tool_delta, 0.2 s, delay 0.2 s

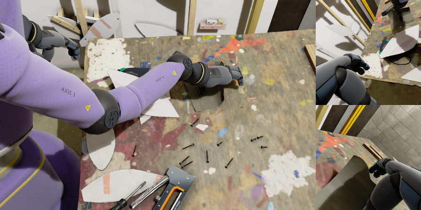R 176 857 620, 24 97 6, 95 -25 20, 83, tips 17 -18 100, 26 98 103, 7 98 103. L -271 727 605, -9 99 -10, -64 -13 -75, 83, tips 17 11 104, 26 -92 107, 7 -92 107. Camera 881, -1 84 54, 100 1 0

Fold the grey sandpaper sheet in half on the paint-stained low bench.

R497493473493500500500t500502500i500500500m500500501 L500500500
